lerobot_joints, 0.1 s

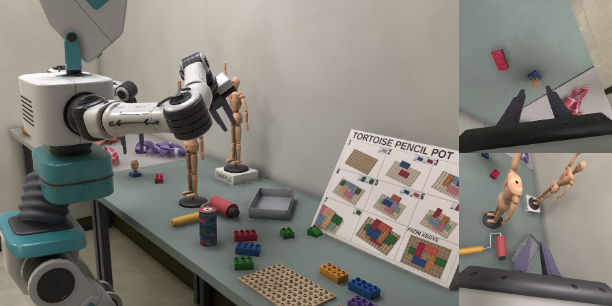R joints 106 71 -81 131 -94 66 -18, 468 -184 295, 60 37 -71, 80 -24 56, 23. L joints 111 75 -114 132 74 -93 -60, 369 377 111, 15 30 -94, -90 44 0, 55. Torso joints 298. Base. Camera -297 -1454 576, 50 83 -24, 85 -52 -1
{"right_j1.pos": 105.7, "right_j2.pos": 71.0, "right_j3.pos": -81.0, "right_j4.pos": 131.0, "right_j5.pos": -93.8, "right_j6.pos": 65.8, "right_j7.pos": -18.3, "right_grip.pos": 18, "left_j1.pos": 110.9, "left_j2.pos": 74.5, "left_j3.pos": -114.5, "left_j4.pos": 131.6, "left_j5.pos": 74.2, "left_j6.pos": -92.9, "left_j7.pos": -59.9, "left_grip.pos": 43, "t1.pos": 297.7, "forward.pos": 0.0, "left.pos": 0.0, "turn_left.pos": 0.0}

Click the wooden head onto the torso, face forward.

{"right_j1.pos": 105.7, "right_j2.pos": 71.0, "right_j3.pos": -81.0, "right_j4.pos": 131.0, "right_j5.pos": -93.8, "right_j6.pos": 65.9, "right_j7.pos": -18.3, "right_grip.pos": 18, "left_j1.pos": 109.9, "left_j2.pos": 75.0, "left_j3.pos": -115.0, "left_j4.pos": 131.7, "left_j5.pos": 72.4, "left_j6.pos": -91.9, "left_j7.pos": -60.3, "left_grip.pos": 43, "t1.pos": 297.7, "forward.pos": 0.0, "left.pos": 0.0, "turn_left.pos": 0.0}
